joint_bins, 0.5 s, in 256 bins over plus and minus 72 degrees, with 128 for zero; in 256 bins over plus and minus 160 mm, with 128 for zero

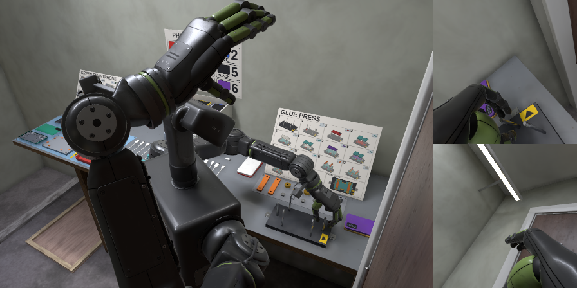R joints 51 140 51 91 -55 73 -140, 56 -200 770, 91 15 -39, 39 4 92, 96, tips 15 -12 123, 21 106 124, 4 106 125, -13 107 122, -28 104 102. L joints 72 19 -81 93 63 -58 16, 487 -65 69, 1 1 -100, -53 85 0, 27, tips 15 -26 124, 23 -68 126, 6 -68 125, -10 -40 66, -21 -39 60. Torso joints 445. Base. Camera -182 -570 920, 38 74 -55, 87 -48 -4

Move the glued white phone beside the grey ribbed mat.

128 128 128 128 128 128 128 255 128 128 128 128 128 128 128 128 128 128 128 128 128 128 128 140 133 138 134 143 114 126 228 128 150 128 128 107 128 128 106 128 128 128 128 128 128 128 128 128 128 128
